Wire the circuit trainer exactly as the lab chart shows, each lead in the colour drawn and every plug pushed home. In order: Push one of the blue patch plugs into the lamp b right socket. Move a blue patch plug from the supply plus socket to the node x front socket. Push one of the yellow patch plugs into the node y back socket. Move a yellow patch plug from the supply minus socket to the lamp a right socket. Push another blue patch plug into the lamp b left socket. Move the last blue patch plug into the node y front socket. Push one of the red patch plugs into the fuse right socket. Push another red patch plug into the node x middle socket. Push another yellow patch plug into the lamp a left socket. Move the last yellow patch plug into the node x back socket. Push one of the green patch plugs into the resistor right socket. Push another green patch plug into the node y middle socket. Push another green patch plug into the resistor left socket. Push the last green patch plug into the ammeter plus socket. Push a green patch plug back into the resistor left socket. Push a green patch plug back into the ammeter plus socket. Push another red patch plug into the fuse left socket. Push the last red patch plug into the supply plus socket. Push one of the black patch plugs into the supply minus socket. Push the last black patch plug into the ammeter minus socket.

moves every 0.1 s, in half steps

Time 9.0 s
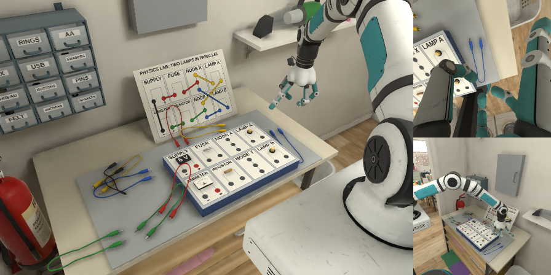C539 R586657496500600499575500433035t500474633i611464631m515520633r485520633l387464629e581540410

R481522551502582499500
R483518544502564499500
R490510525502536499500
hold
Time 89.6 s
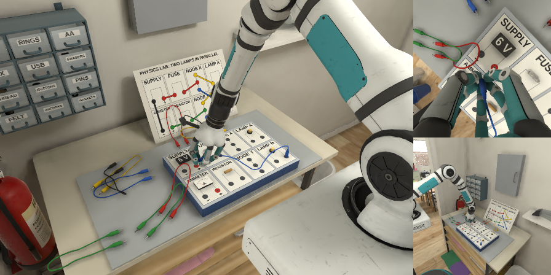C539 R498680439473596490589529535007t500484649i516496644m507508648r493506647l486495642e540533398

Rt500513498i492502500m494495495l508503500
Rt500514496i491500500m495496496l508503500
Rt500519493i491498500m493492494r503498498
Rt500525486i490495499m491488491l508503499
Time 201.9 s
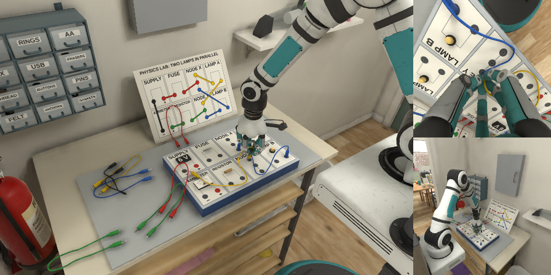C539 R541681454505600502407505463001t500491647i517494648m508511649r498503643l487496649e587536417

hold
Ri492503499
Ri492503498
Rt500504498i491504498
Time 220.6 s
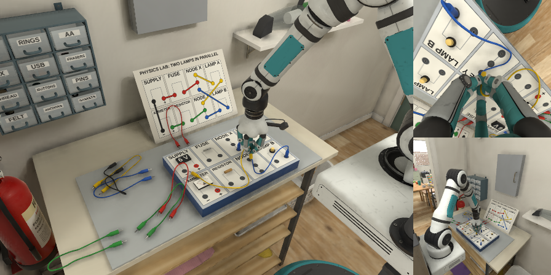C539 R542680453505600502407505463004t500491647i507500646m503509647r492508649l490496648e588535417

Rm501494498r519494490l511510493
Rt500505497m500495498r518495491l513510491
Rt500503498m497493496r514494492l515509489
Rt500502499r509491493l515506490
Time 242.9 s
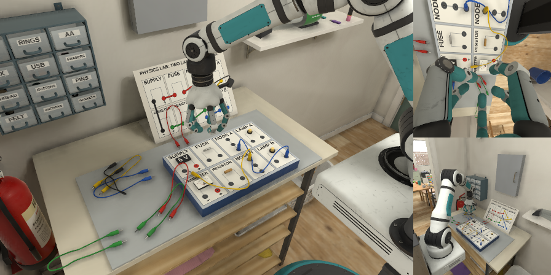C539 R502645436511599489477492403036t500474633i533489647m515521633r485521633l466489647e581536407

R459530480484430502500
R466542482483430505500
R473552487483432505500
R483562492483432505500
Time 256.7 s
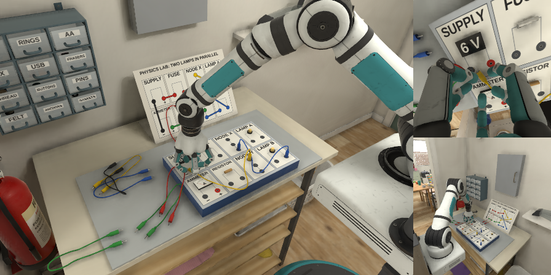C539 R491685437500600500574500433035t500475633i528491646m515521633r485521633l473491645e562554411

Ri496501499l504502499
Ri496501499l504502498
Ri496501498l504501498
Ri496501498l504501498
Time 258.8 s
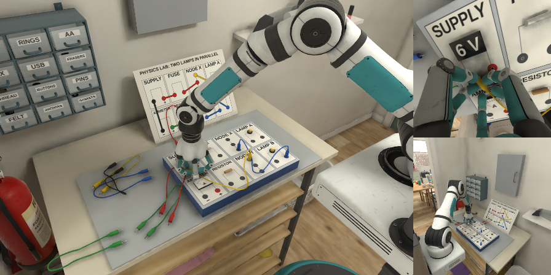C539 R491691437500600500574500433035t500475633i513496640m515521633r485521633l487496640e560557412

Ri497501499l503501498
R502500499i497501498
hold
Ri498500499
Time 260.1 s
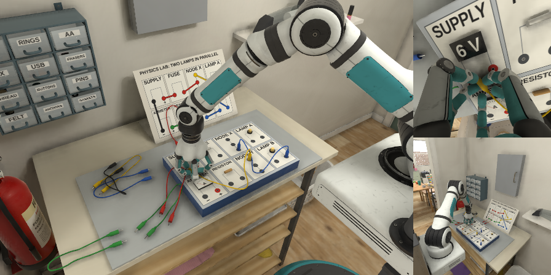C539 R490692437500600500574500433035t500476632i512497640m515521633r485521633l487496639e559557412

hold
hold
hold
Ri492501500l508502500
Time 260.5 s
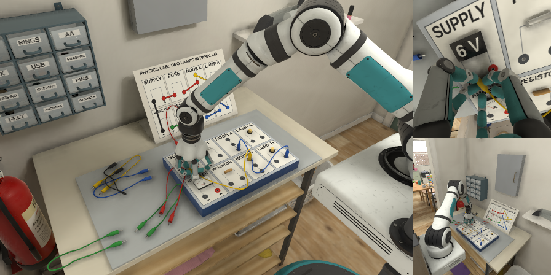C539 R490692437500600500574500433035t500476632i512497640m515521633r485521633l487497639e559557412

Ri488503494l511503495
hold
Rl511502493
Ri489501493l511500493
Ri490501494
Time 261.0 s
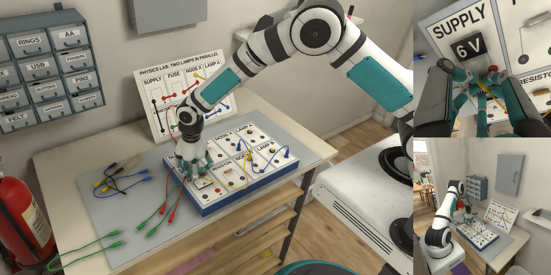C539 R490691437500600500574501433035t500476632i511498640m515521633r485521633l489498640e559557412

hold
hold
hold
hold
R503492497
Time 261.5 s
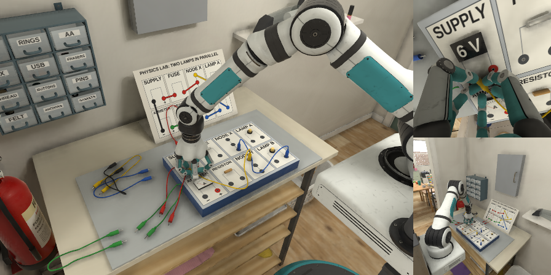C539 R490691437500600500574500433035t500476633i511498640m515521633r485521633l489498640e560557412

R499480498
R480474503
R463478508
R457494510
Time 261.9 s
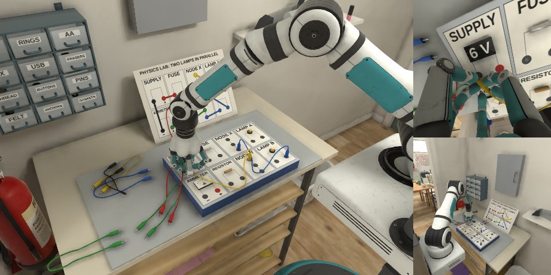C539 R485687438500600500574500433036t500475633i511499640m515521633r485521633l489498640e559558412

R463508508
R478516504
R492516502
R500510500
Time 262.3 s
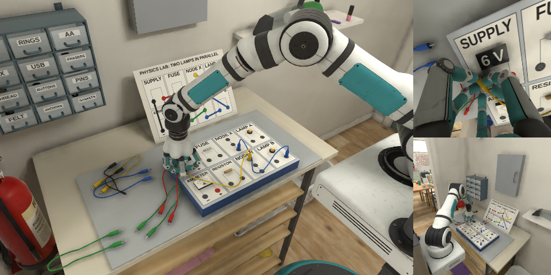C539 R480691439500600500574500433036t500475633i511499640m515521633r485521633l489498640e556564413

R502502499
hold
hold
hold
Ri506498500l494498500
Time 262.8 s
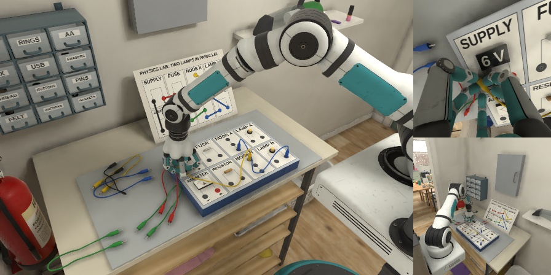C539 R480691439500600500574500433036t500475633i512499640m515521633r485521633l489498640e555564413

Ri507497500l493497500
Rt500499501i507496500l493497500
Ri507496499l493497499
Ri507497499l492498499
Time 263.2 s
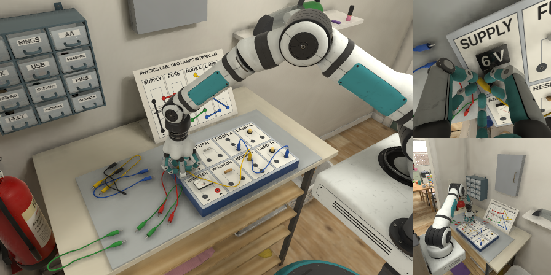C539 R480691439500600500574500433036t500474634i519495639m515521633r485521633l481495639e555564413

Ri508498499l492498499
Ri510498500l490497501
Ri511497501l489497502
Ri511497502l489496502
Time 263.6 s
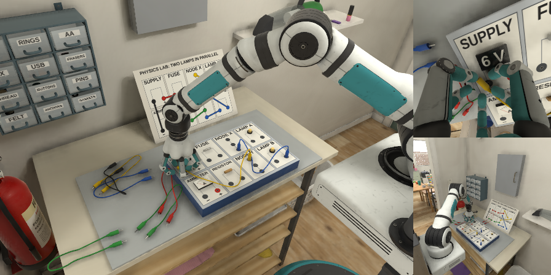C539 R480691439500600500574500433036t500474634i530492639m515521633r485521633l470491639e555564413

hold
hold
Ri504499501
R502496499i505498501l499500500
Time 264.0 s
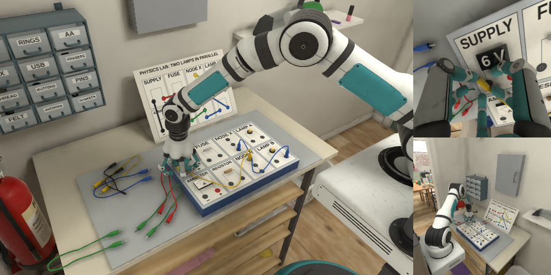C539 R480691439500600500574500433036t500474634i535491640m515521633r485521633l465489640e555564413

R502480499i506497501
R502460499i506497501
R502450499i500499502l501500502
R504454499i495501503l503501503
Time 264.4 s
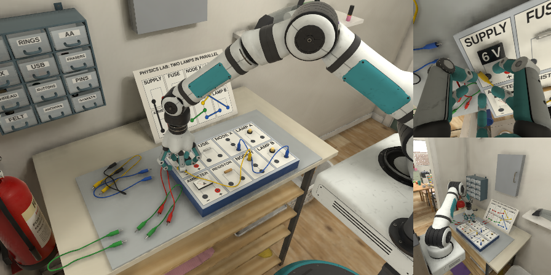C539 R480684439500600500574500433036t500474634i540488642m515521633r485521633l464489641e557560412

R504468499i492501503l505501503
Ri493501502l504501503
Ri497500502l501500503
Ri499500502
hold
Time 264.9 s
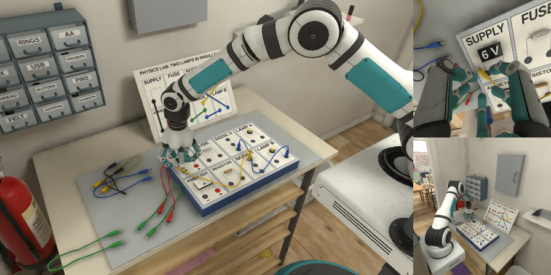C539 R480681439500600500574500433036t500474634i534489646m515521633r485521633l467490646e559558411

R502498499501500502500
R504500499514500515500
R508502498529502531500
R513506488530500533500
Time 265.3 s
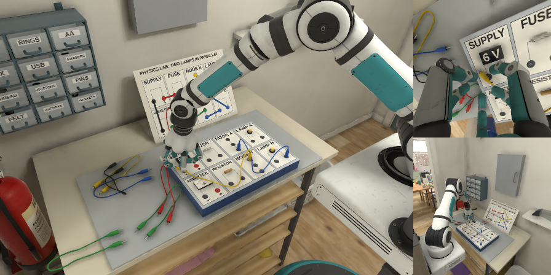C539 R481682439486598513573519434036t500474634i533489647m515521633r485521633l467490646e561553409

R514514484519498524500
R509512489510498512500
R505504496504500505500
R502498499
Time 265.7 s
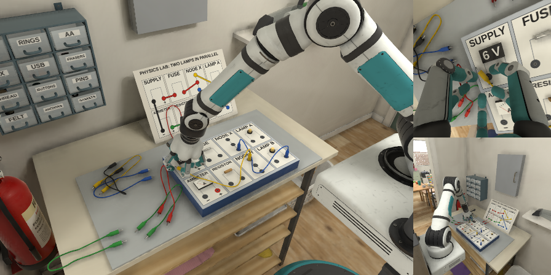C539 R482684438478596519571529436036t500474634i533489647m515521633r485521633l467490646e563550406

hold
hold
R507500502500488500500
R510504506500474500500
R510504506500478500500
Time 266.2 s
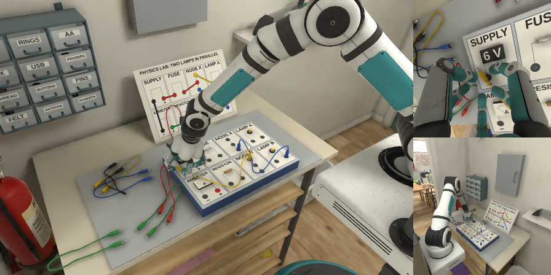C539 R482685438477596517577529443036t500474634i533489647m515521633r485521633l467490646e564550407

hold
hold
Ri498501500l502500500
hold
Ri496501499l504501499
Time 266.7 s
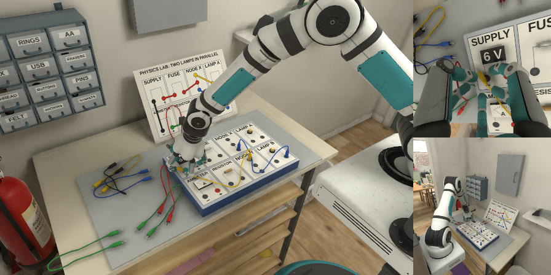C539 R483685438476596516579529446036t500474634i532490647m515521633r485521633l469490646e564550407

Ri496501499l504501499
Ri496501499l504501499
Ri496501499l504501499
Ri496501499l504501499
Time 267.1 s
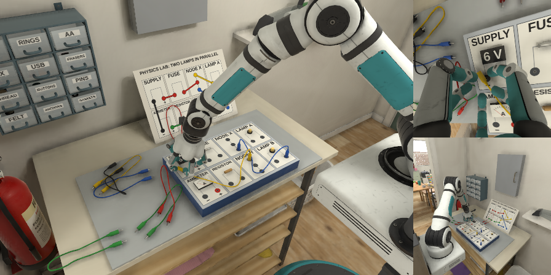C539 R483685438476596516579529446036t500474634i528491645m515521633r485521633l473491645e564550407

Ri496501499l504501499
Ri496501498l504501498
Ri496501498l504501498
Ri496501498l504501498
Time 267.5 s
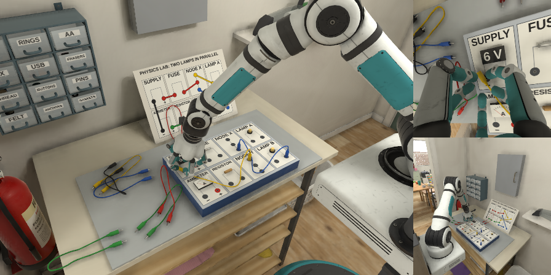C539 R483685438476596516579529446036t500474634i523492643m515521633r485521633l477492643e564550407

Ri496502498l503501499
R502500499l502501499
R502508499l502501499
R502516499i498501499l502501499
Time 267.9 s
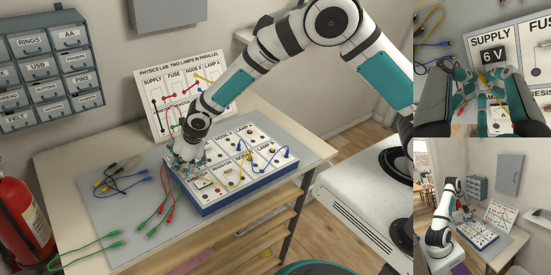C539 R483686438476596516579529446036t500474634i520494642m515521633r485521633l480493642e564550407

R504520499i498501499
R504518499l502501500
R502512499i498500500l502501500
R502506499i498500500
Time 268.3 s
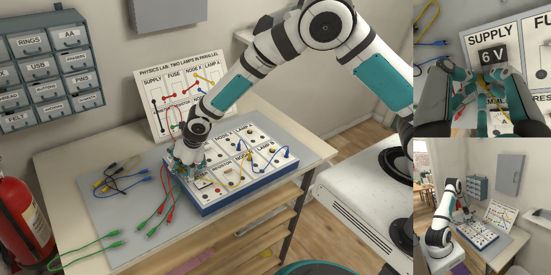C539 R483690438476596516579529446036t500474634i518494641m515521633r485521633l482494642e562553408

R504504499l502501499
Ri498501499l503501499
Ri498501499
R502500499i498501499
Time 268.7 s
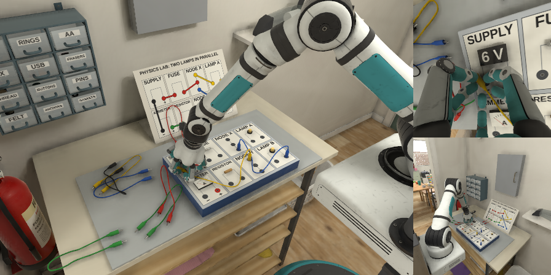C539 R483691438476596516579529446036t500474634i516495641m515521633r485521633l485495641e561553408

Ri498501499l502501499
Ri498501499l502501499
R502498499i498501499l502501499
Rl502501499
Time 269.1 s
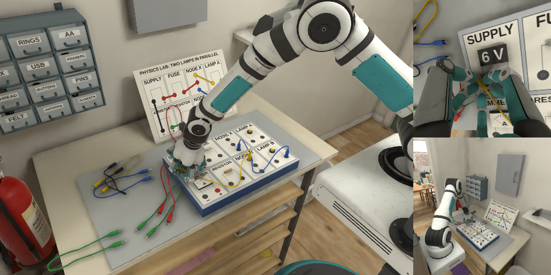C539 R483691438476596516579529446036t500474634i514496640m515521633r485521633l486496640e561554408

Ri498500499l502500499
R502500499l502500499
Ri498500499l502500499
hold
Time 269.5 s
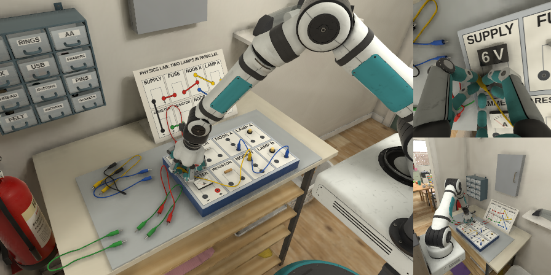C539 R483692438476596516579529446036t500474634i513496639m515521633r485521633l488496639e561554408

Ri499500500
hold
hold
R504500501i499500500l502500499
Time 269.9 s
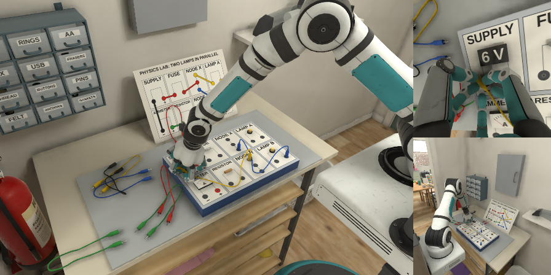C539 R483692438476596516579529446036t500474634i513496639m515521633r485521633l488496639e561554408

R504502501
R502504499
R502504499
R504504499500498500500
hold
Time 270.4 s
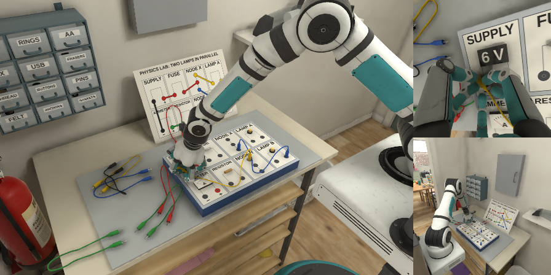C539 R483692438476596516579529446036t500474634i513496639m515521633r485521633l488496639e561554408

R502504499500500500500
hold
hold
Ri492502500l508502500
Ri489503495l511503495
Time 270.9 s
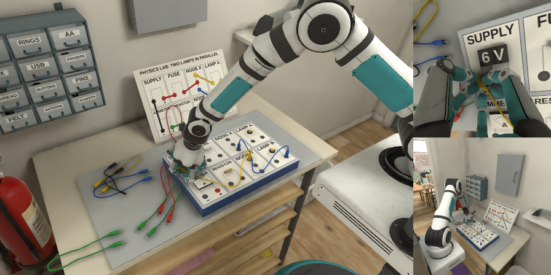C539 R483692439476596516579529446036t500474634i513496639m515521633r485521633l488496639e561554408

hold
R504508499
Ri491502495l509502495
Rl508501495
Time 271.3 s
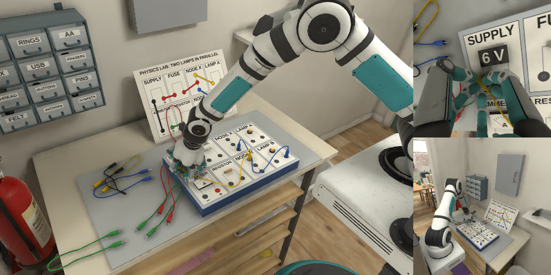C539 R482691439475596516579530446036t500474634i512497640m515521633r485521633l489498640e561554408

hold
hold
hold
R506498498
R506488498
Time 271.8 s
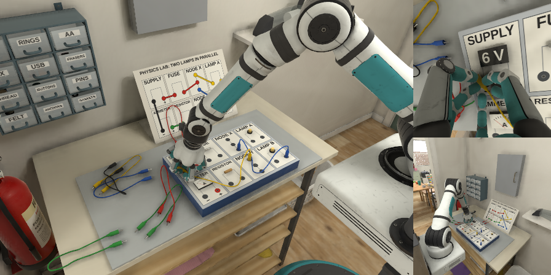C539 R483691439476596516579529446036t500474634i512497640m515521633r485521633l489498640e561554408

R504470499
R504456499
R504450499
R502456501
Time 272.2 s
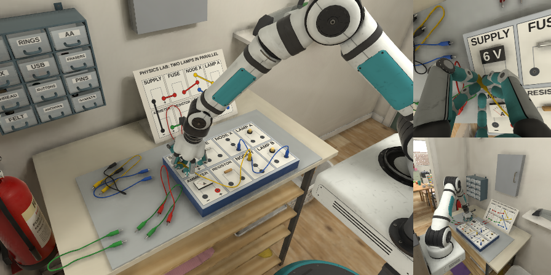C539 R483684438476596516579529446036t500474634i511498640m515521633r485521633l489498640e565549407

R502472501
hold
R502496499
hold
hold
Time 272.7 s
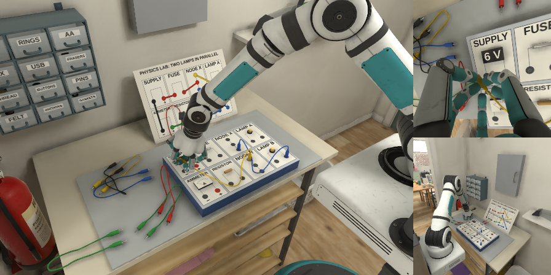C539 R483681439476596516579529446037t500474634i511498640m516522635r484522635l489498640e566547407

hold
Rm501501504r499501504
hold
Rm501501504r499501504
Rm501502504r499502504
Rm502503504r498503504
Rm502503504r498503504
Rm502503504r498503504
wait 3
Rm503504504r497504504
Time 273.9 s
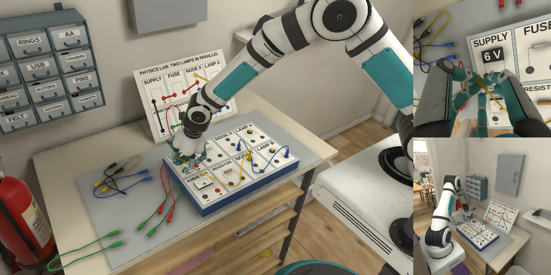C539 R483681439476596516579529446046t500474634i511498640m520527643r480527643l489498640e566547407

hold
hold
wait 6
Rm495494502r505494502
hold
